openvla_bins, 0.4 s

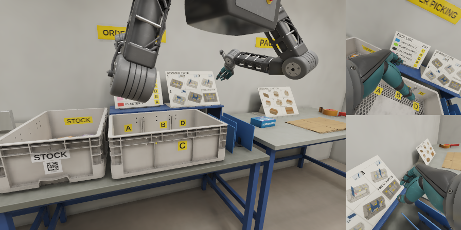R 324 -256 1217, -48 52 70, 77 -13 62, 30, tips 15 24 124, 24 69 125, 6 70 125, -10 40 66. L -149 -233 916, 57 43 70, 73 12 -67, 96, tips 15 12 123, 21 -106 124, 4 -106 125, -13 -107 122. Base. Camera 497, 1 -97 -25

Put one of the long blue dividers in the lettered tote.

128 128 128 128 128 128 81 128 128 128 128 128 128 128 128 128 128 128 128 128 128 128 128 128 128 255 128 128 128 128 128 128 128 128 128 128 128 128 147 172 87
